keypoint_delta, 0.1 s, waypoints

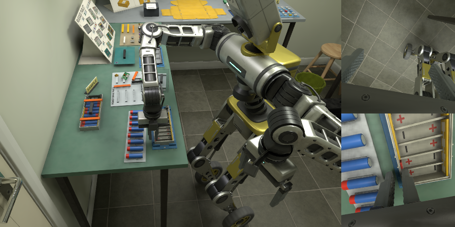R -52 766 686, 0 100 -1, 99 0 11, 14. L 239 563 351, 0 100 0, -46 0 89, 110. Base. Camera 1623, 2 68 73, 100 -2 0

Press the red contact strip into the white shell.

R500511501504501501495500500 L499500499499500501498502500 B500500500
